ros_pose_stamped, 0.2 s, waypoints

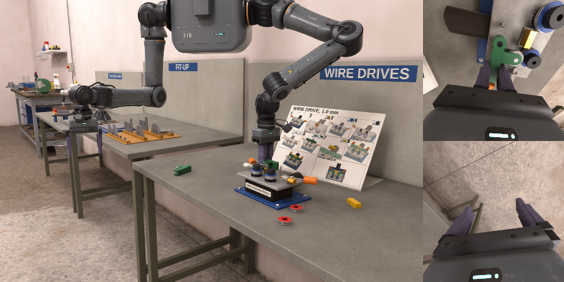R 407 -367 137, 4 1 -100, 65 -76 2, 94. L 242 277 104, 1 -1 -100, 79 -61 1, 20. Base. Camera 1463 452 442, -93 -29 -21, -29 96 -1
right_pose: {position: {x: 0.4071, y: -0.3667, z: 0.1371}, orientation: {x: 0.937, y: 0.349, z: 0.019, w: 0.002}}
right_gripper: {position: 0.0940}
left_pose: {position: {x: 0.2419, y: 0.2774, z: 0.1044}, orientation: {x: 0.898, y: 0.440, z: 0.001, w: 0.004}}
left_gripper: {position: 0.0198}
base: {forward: 0.0000, left: 0.0000, turn_left: 0.000}

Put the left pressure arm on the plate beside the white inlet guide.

right_pose: {position: {x: 0.4071, y: -0.3666, z: 0.1371}, orientation: {x: 0.937, y: 0.349, z: 0.019, w: 0.002}}
left_pose: {position: {x: 0.2419, y: 0.2775, z: 0.0994}, orientation: {x: 0.898, y: 0.440, z: 0.002, w: 0.005}}
left_gripper: {position: 0.0000}
base: {forward: 0.0001, left: -0.0003, turn_left: 0.000}
